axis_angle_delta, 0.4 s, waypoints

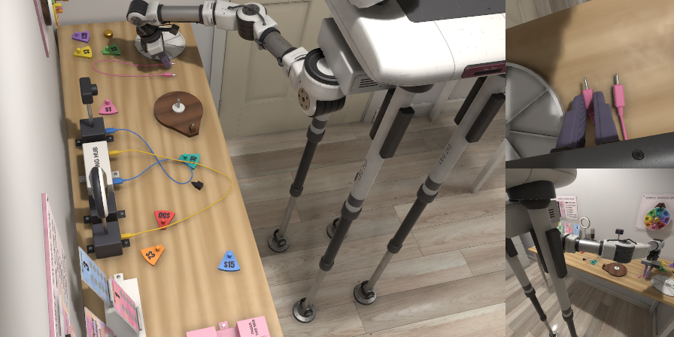R 556 -509 34, -38 5 -93, 10 100 1, 11. Camera 837 941 1408, -26 -55 -79, -95 28 11

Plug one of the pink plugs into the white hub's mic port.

position: 1.4 3.3 5.7; rotation: -0.01 0.00 1.00 26.4; gripper: 0.0
